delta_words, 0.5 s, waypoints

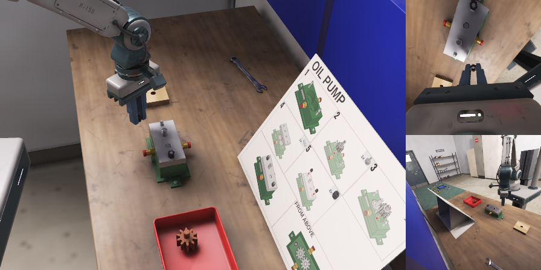R -140 736 829, 0 100 -1, -69 -1 -73, 12. Camera 830, 1 69 72, 100 -1 0

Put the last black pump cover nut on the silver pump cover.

R right 43 up 22 away 10 ccw 68 tipleft 1 close 12
